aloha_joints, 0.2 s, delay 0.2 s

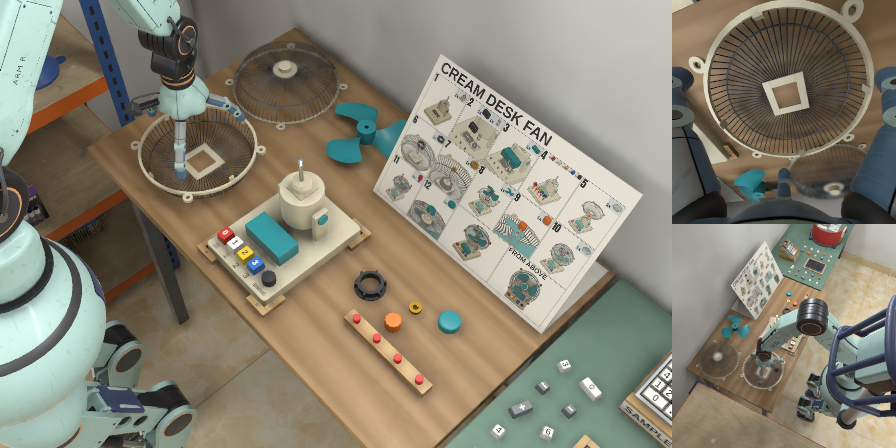R joints -16 29 121 -6 23 -23, 379 113 86, 0 0 -100, 72 69 0, 142, tips 0 -100 134, 87 50 135, -87 50 135. Torso joints 278. Base. Camera -75 -794 1168, 39 43 -81, 74 -67 0
[-0.275, 0.504, 2.116, -0.102, 0.396, -0.394, 1.00, 0.000, -0.100, 0.134, 0.087, 0.050, 0.135, -0.087, 0.050, 0.135, 0.278, 0.000, 0.000, 0.000]

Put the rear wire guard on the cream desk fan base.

[-0.281, 0.531, 2.093, -0.096, 0.384, -0.412, 1.00, 0.000, -0.100, 0.134, 0.087, 0.050, 0.135, -0.086, 0.050, 0.135, 0.278, 0.000, 0.000, 0.000]
